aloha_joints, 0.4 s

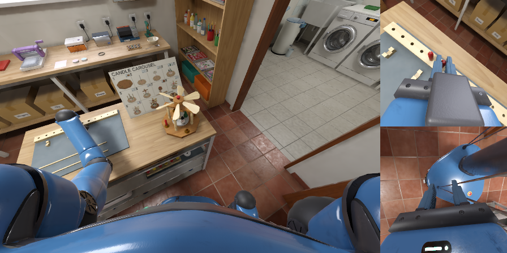R joints 1 -46 132 0 -107 -39, 83 -215 667, -35 1 -94, -58 79 22, 40. L joints 45 35 73 -14 -59 18, 559 751 853, 38 67 -64, 87 -50 0, 12. Torso joints 549. Base. Camera 103 2 1465, 58 2 -82, 3 -100 0
[0.777, 0.608, 1.267, -0.242, -1.030, 0.306, 0.13, 0.011, -0.801, 2.306, 0.003, -1.861, -0.677, 0.43, 0.549, 0.000, 0.000, 0.000]

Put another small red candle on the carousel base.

[0.743, 0.527, 1.487, -0.267, -1.146, 0.316, 0.00, 0.013, -0.801, 2.306, 0.002, -1.861, -0.679, 0.43, 0.549, 0.000, 0.000, 0.000]
